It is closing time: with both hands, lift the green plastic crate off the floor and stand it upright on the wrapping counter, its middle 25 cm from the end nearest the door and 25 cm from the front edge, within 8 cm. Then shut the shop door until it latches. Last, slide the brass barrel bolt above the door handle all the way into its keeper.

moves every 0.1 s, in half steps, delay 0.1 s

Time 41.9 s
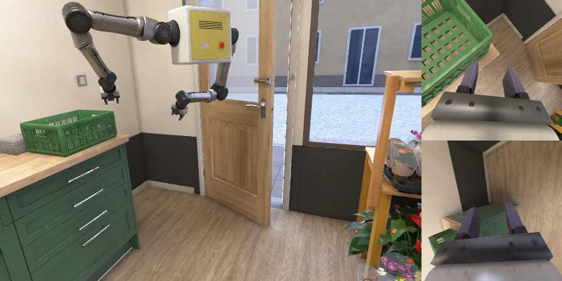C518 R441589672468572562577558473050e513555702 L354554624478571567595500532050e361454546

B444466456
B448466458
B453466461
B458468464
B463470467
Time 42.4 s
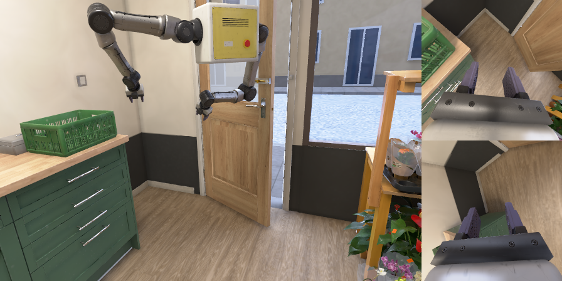C518 R482589665478572566571558460050e557555683 L389554633489571569599500516050e382454555

B468472470
B473475474
B478479479
B483483483
B488488488
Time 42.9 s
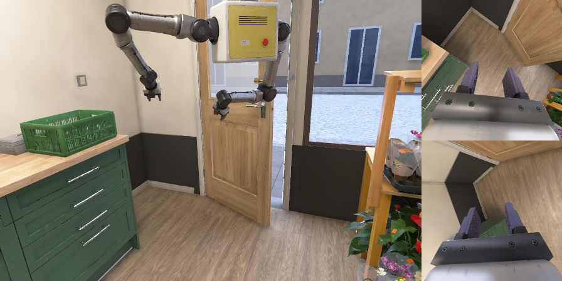C518 R508589661486572568567558453050e585555670 L412554638497571570600500505050e397454562

B492493493
hold
hold
hold
hold
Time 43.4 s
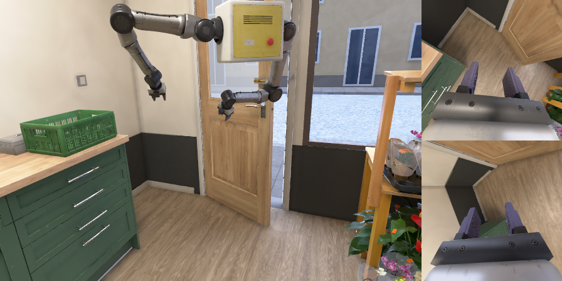C518 R514589659487572568565558451050e591555667 L417554640498571570600500502050e400454563

hold
hold
hold
R515492522503512504500
R533486548504526509500
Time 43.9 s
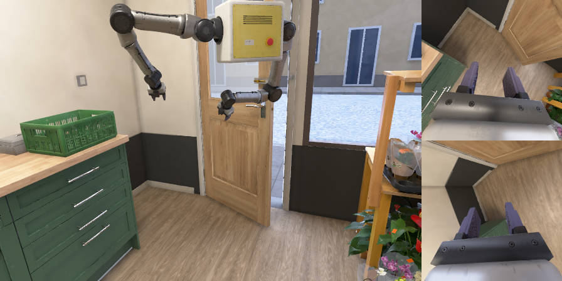C518 R514589660488572569565558451050e591555667 L417554640498571570600500502050e400454563

R548480570505538512500e551506487
R556476581506546515500e560514458
R563474585507550515500e558516445
R567474589510552515500e546514441
R566476591510554515500e530512437
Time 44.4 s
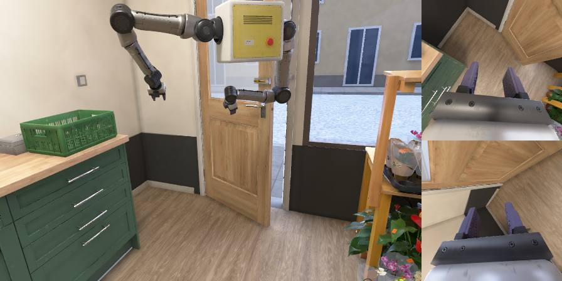C518 R528583681508568573533568434050e604557661 L417554640498571570600500502050e400454563

R564480587509554516500e512510436
R561482584509552516500e496510436
R562484582509552516500e479510438
R561488579509554516500e461510442
R562492575509552516500e446506452
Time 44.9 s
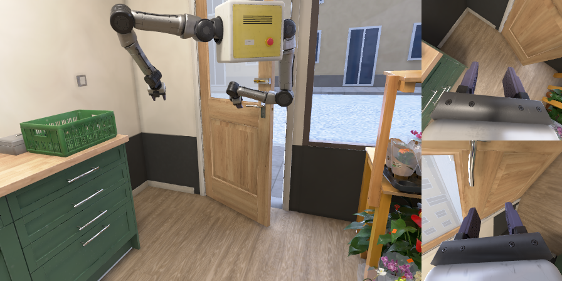C518 R546578705534565568487574434050e606560644 L417554640498571570600500502050e400454563

R557500567510550515500e454502479
R551506557508546514500
R537510545508536511500
R526514528504526509500
R512510511502514505500
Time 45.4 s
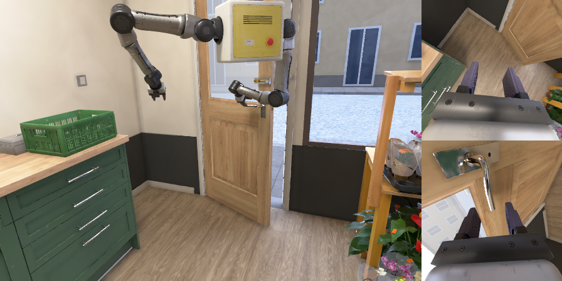C518 R559579720551566555454575452050e596561641 L417554640498571570600500502050e400454563

R503502504
hold
hold
hold
R510512515501502498500
R520524527
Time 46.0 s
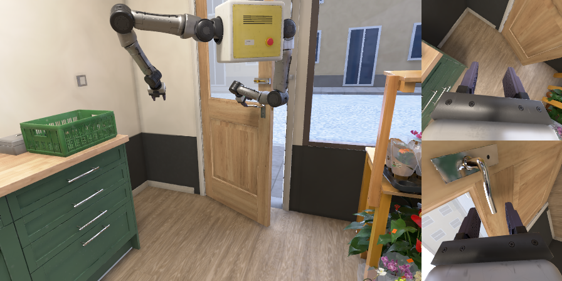C518 R560580722552567553451574455050e595561641 L417554640498571570600500502050e400454563

R523526529500500500500
R521524523
R519524520
R519524520500500500490
R517522519
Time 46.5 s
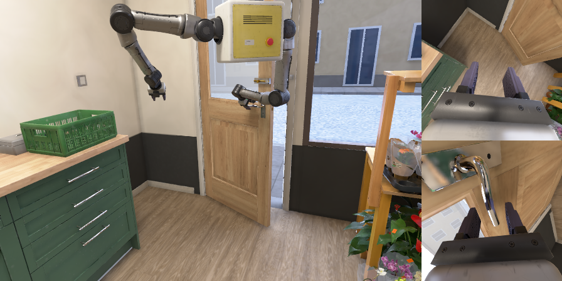C518 R566587729553567553451575455050e597561644 L417554640498571570600500502050e400454563

R515518515
R509510509
hold
hold
R498500499500500500460
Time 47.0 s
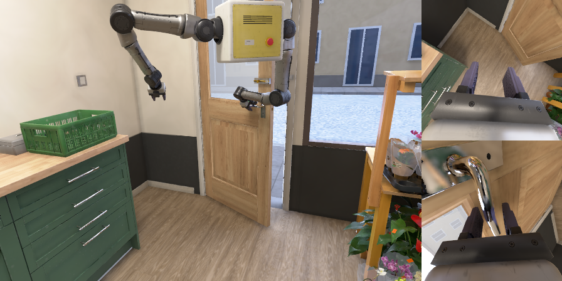C518 R569590731553567553451575455040e599560646 L417554640498571570600500502050e400454563

hold
hold
hold
R502498501
hold
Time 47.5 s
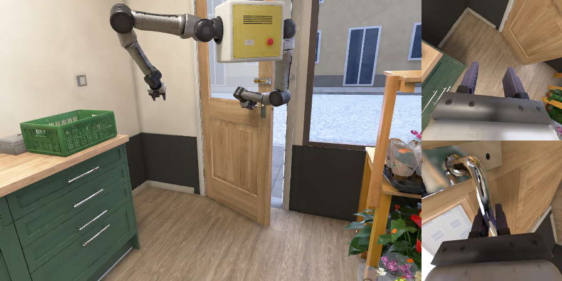C518 R568590731553567552452574454017e599560646 L417554640498571570600500502050e400454563

R504498502502502501500
R510500508500502500500
R519502515497500496500
R530506521495498493500
R537512527491496488500
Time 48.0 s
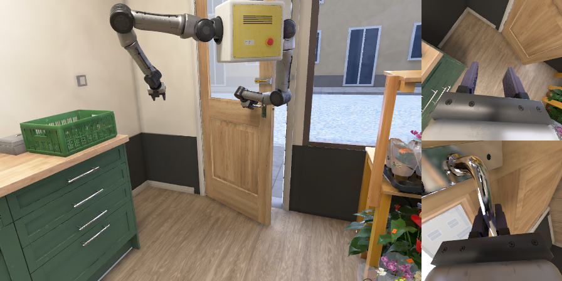C518 R571590733553567552454574451016e600560647 L417554639498571570600500502050e400454563

R544516531485494485500
R549518536484492484500
R555520541483490481500
R559520546480490478500
R563520548481490476500
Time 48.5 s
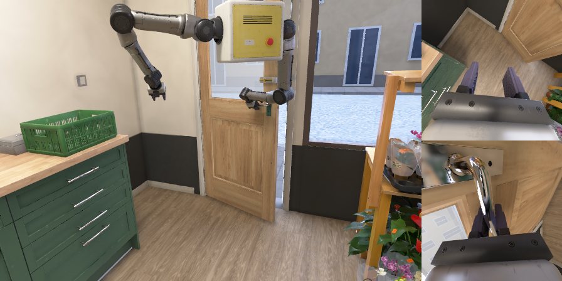C518 R583594743557566549470573438016e606559655 L417554640498571570600500502050e400454563

R563520548481488476500
R562520550481488476500
R562520550479488475500
R560520549479488475500
R558518548482488474500
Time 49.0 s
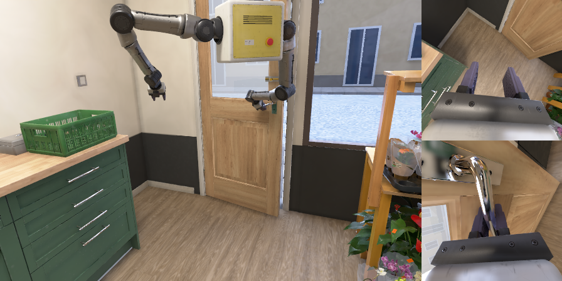C518 R599598758564560547492567426016e612554668 L417553640498571570600500502050e400454563

R554516543484490475500
R548514538485490478500
R542512532486492483500
R537510527487492486500
R534508525491494488500
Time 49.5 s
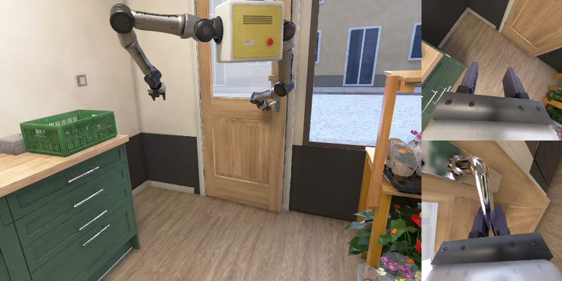C518 R610601771569554549509560420016e613549679 L417553640498571570600500502050e400454563

R530506524493494492500
R526506519494494494500
R522504514494496494500
R517504502
R512504495
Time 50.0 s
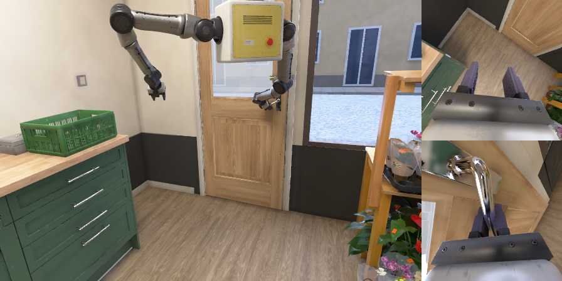C518 R614601778568553551515558420016e613546685 L417553640498571570600500502050e400454563

R511504492
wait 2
R514504496496498495500
R515504501
R518504505
R518504505495498497500
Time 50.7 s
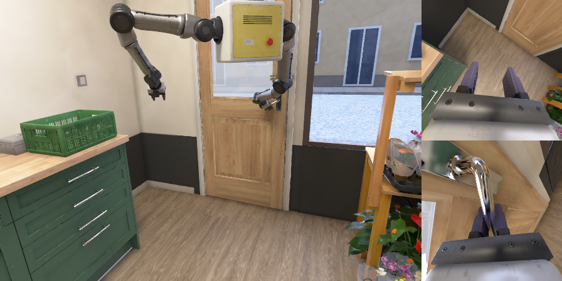C518 R615601779568552552516558420016e613545686 L417553640498571570600500502050e400454563

R517504502496498495500
R517504502494498494500
R517504502
R516504504496498495500
R516504504496498495500
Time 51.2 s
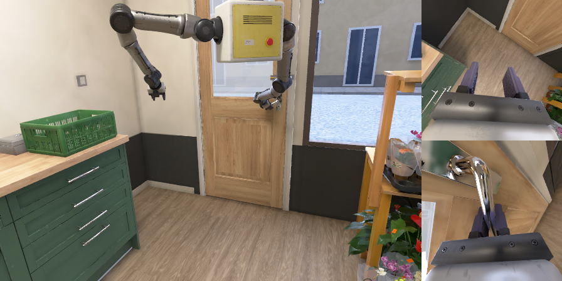C518 R616601782567553553517558420016e613544688 L417553640498571570600500502050e400454563

R516504504496498495500
R517504502496498495500
R503500499500500500500
hold
hold
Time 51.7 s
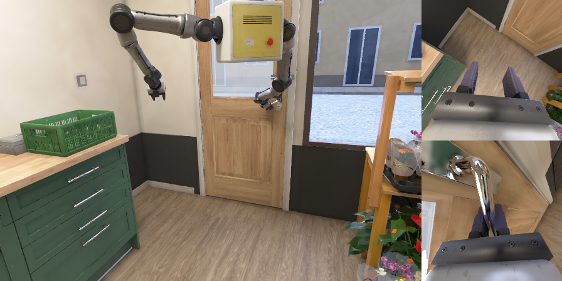C518 R617601783566553554517559421016e612543688 L417553640498571570600500502050e400454563

R506504497
hold
hold
R499496502501500510500
R492490507506498526500
R490486510510498533500
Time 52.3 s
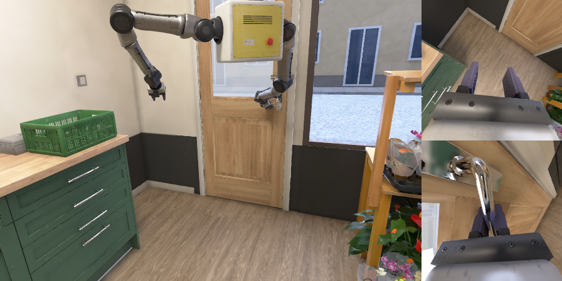C518 R616600784562556556512563423016e614544688 L417553640498571570600500502050e400454563

R488484509511498534500
R488484509511498534500
R489484508511498534500
R491484509511498534500
R491484509510498533500
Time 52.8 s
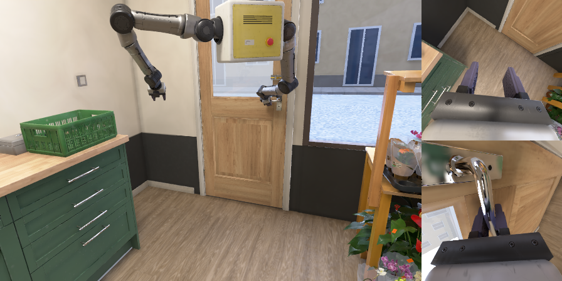C518 R612594785542566563490572431016e620545682 L417554639498571570600500502050e400454563

R492486507510496528500
R493490508508498523500
R494492506507498517500
R494496506504498514500
R494496506
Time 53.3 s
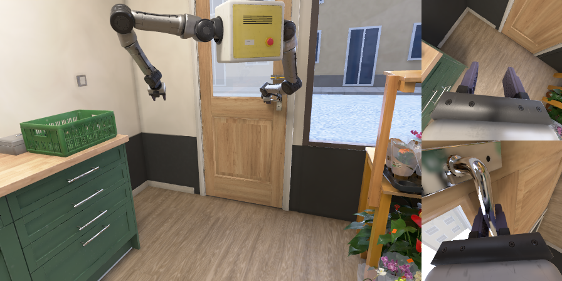C518 R611590786528569567477573436016e625546678 L417554639498571570600500502050e400454563

hold
hold
R499498502500500500500
hold
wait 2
R499498502500500500520
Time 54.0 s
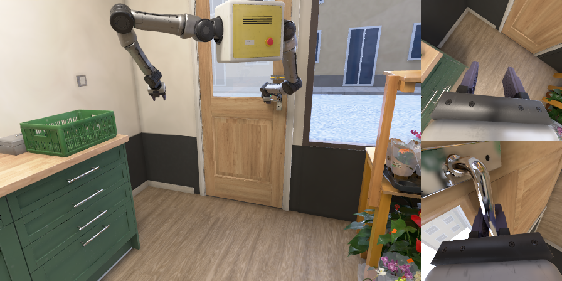C518 R611591786526569567476572435016e625546678 L417554639498571570600500502050e400454563

hold
hold
hold
hold
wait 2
R500502500
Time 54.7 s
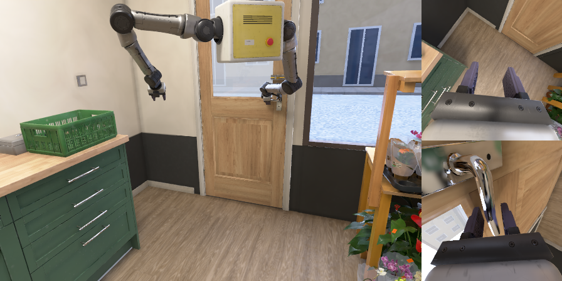C518 R611590786526569568476572435036e625546678 L417554640498571570600500502050e400454563

R497494494501500503509
R489472474503498504500
R488450455498492495500
R490432440493482480500
R497420439491474470500
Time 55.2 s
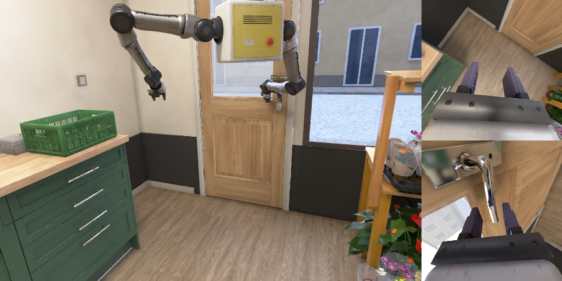C518 R609582779525569568481573434045e629547674 L417554639498571570600500502050e400454563

R506422448488466464500
R512430461487464461500
R517436473485464460500
R520442479485462460500
R521444486486462458500
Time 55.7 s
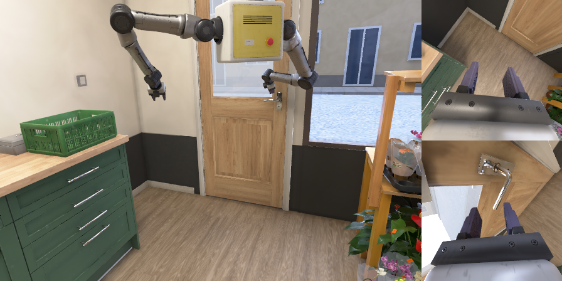C518 R611563767527567569528563427045e648538671 L417554640498571570600500502050e400454563

R523446492486464458500
R523448496487464461500
R523450499487464461500
R524452502485464460500
R524452506487464461500
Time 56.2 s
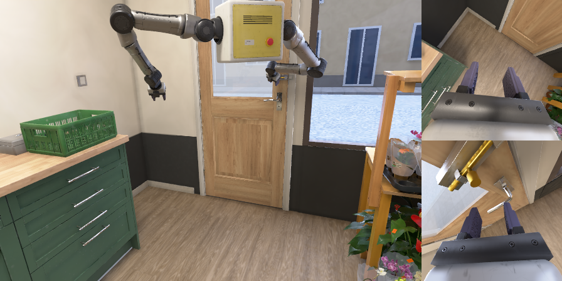C518 R617548765528565571571535439045e663521676 L417554640498571570600500502050e400454563

R524454511488466464500
R518458512488470468500
R513466514491478475500
R509476512495486484500
R506490506498492492500
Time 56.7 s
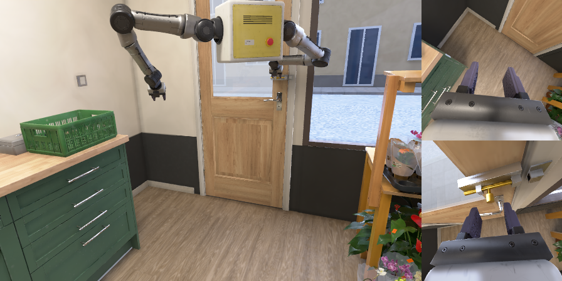C518 R622537768528564572591505460045e670506681 L417554640498571570600500502050e400454563

hold
hold
hold
R500512512498500499500
R501526523496500498500
R501526523
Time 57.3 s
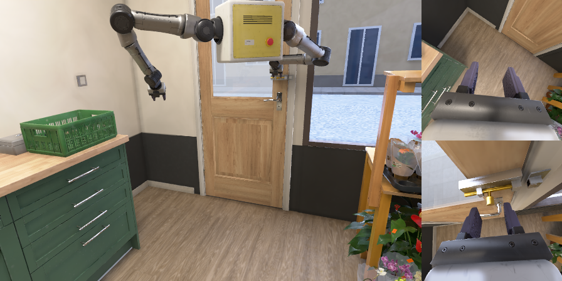C518 R623538770528564572592502462045e670505681 L417554640498571570600500502050e400454563

R503522520499500497493
R507518517
R507516515
R504510509
hold
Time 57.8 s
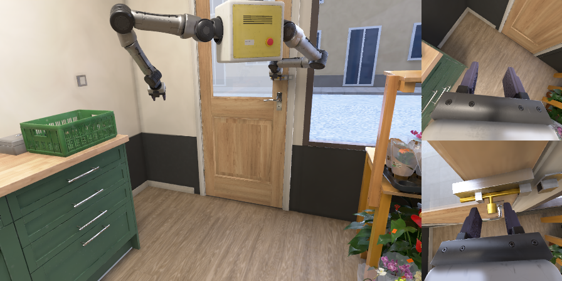C518 R624544775529564571592500462045e667509683 L417554640498571570600500502050e400454563

hold
R500500500500500500462
hold
hold
hold
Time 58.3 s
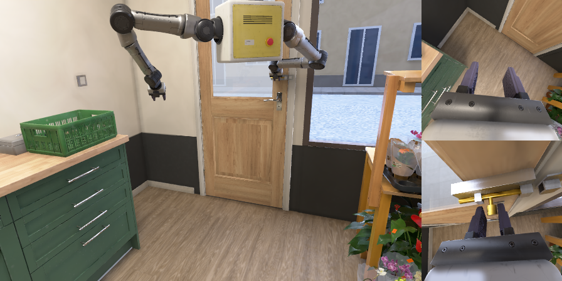C518 R625544776529564571592500462022e667509683 L417554640498571570600500502050e400454563

hold
hold
R497500501
R505500498
R515498494
R524500490
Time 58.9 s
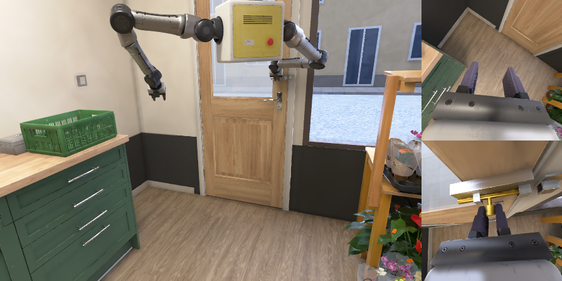C518 R625544775529564571592500462018e667509683 L417554640498571570600500502050e400454563

R530500487
R530500487
R526500489
R525500491
R524500490
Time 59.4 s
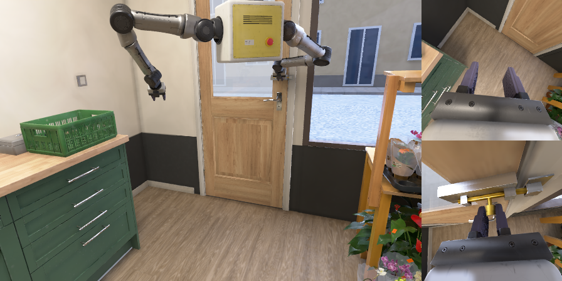C518 R631544773528564571593501462018e672504680 L417553640498571570600500502050e400454563

R520500493
R520500493
R520500493e507496492
hold
hold
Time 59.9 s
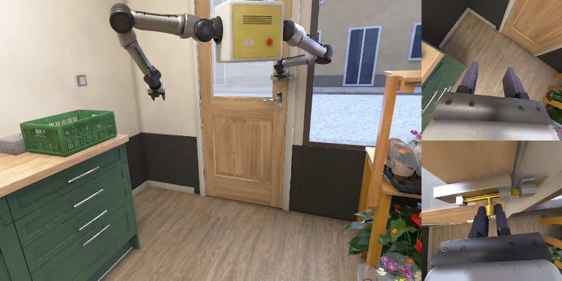C518 R632544772527564572593501463018e674501679 L416553640498571570600500502050e400454563

R520500493499504497500
hold
R520500493
R514500496
R507500499499504497518
R507500499
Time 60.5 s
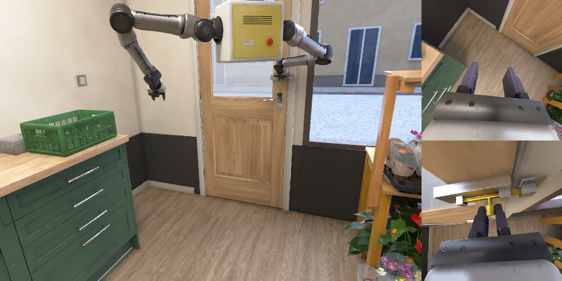C518 R632544772528564572593501463018e674502678 L417553640498571570600500502050e400454563

hold
hold
hold
hold
R497500496500500500530
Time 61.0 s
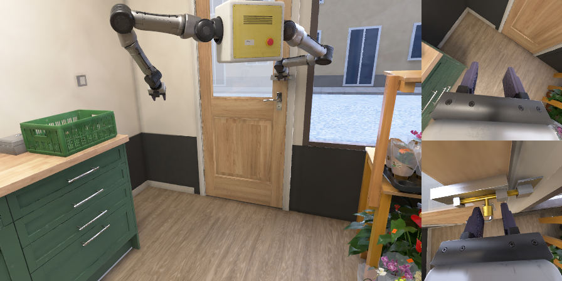C518 R633544772529564571592501462036e673503678 L417554640498571570600500502050e400454563

R491496479
R482492458
R474490440
R470490431
R469490428
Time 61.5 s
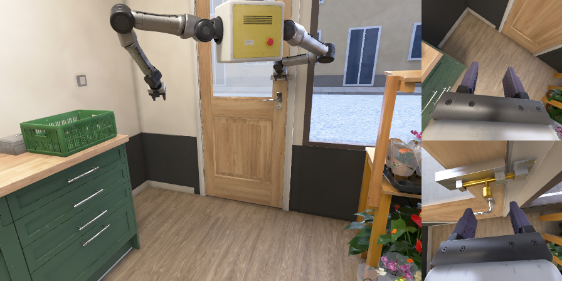C518 R629542762529564571592501462066e676500677 L417554640498571570600500502050e400454563

R470490434
R476492448
R483496464
R491498479
hold
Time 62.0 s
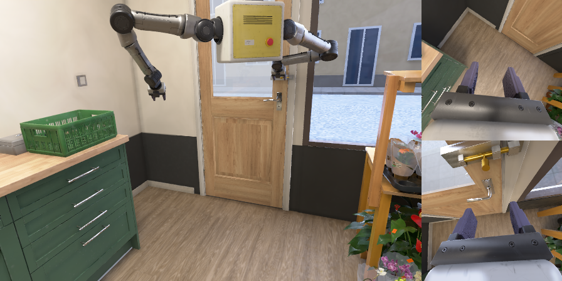C518 R622540747529564571592501462066e678496674 L417554640498571570600500502050e400454563

hold
hold
hold
hold
hold
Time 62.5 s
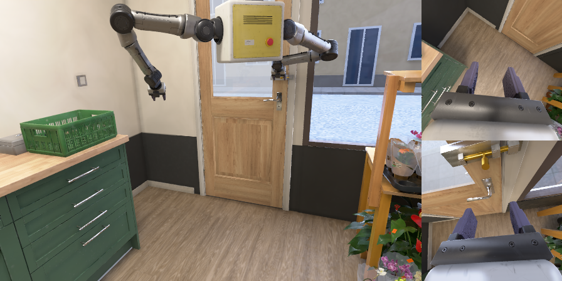C518 R622540747529564571592500462066e678496674 L417554640498571570600500502050e400454563

hold
hold
hold
hold
hold
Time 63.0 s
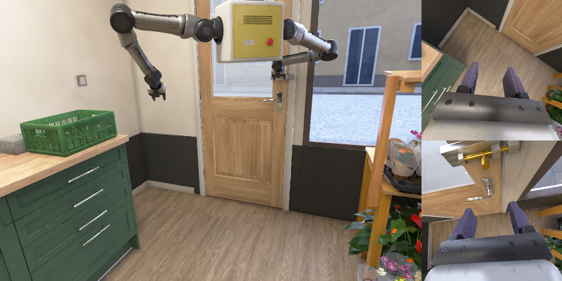C518 R622540747529564571592501462066e678496674 L417554640498571570600500502050e400454563

done
